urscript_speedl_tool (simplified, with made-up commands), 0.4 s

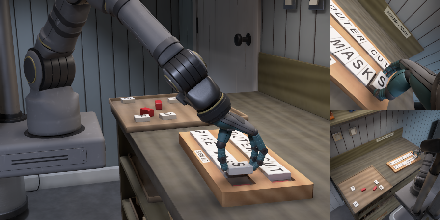R 135 310 852, 0 100 0, 99 0 17, 42, tips 13 12 104, 18 66 105, 3 67 105. Base. Camera 369, -1 23 97, 100 3 0

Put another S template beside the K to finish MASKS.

speedl(in_tool([0.005, 0.000, 0.001, 0.00, 0.00, 0.00]), a=5)
rq_move(169)
set_thumb([0.000, 0.000, 0.000])
set_index([0.000, 0.000, 0.000])
set_middle([0.000, 0.000, 0.000])
set_base([0.000, 0.000, 0.000])
